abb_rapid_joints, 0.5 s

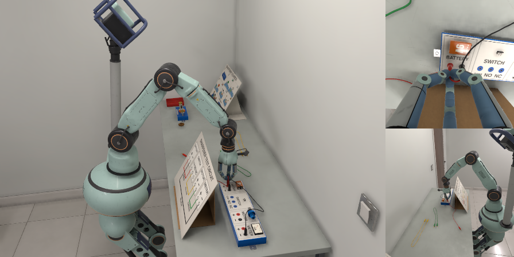R joints 17 25 106 0 42 95, 443 -149 85, -1 -3 -100, -39 -92 3, 0, tips 0 -7 147, 7 4 147, -7 4 147. Torso joints 280. Base. Camera 150 -1453 1054, 9 88 -47, 99 -13 -4
MoveAbsJ [17.1,25.4,105.8,0.4,41.7,95.5], vmax, fine, tool0;
g_MoveTo 0.1;
Set_thumb [0.0,-7.5,146.8];
Set_index [7.5,4.2,147.0];
Set_middle [-6.8,4.3,146.8];
Set_torso [279.5];
Set_base [0.0,0.0,0.0];

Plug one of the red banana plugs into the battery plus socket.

MoveAbsJ [17.0,26.2,105.8,0.4,41.0,95.6], vmax, fine, tool0;
g_MoveTo 0.0;
Set_thumb [0.0,0.2,142.7];
Set_index [-3.0,-2.2,140.9];
Set_middle [2.6,-1.6,140.7];
Set_base [-0.1,-0.1,0.0];
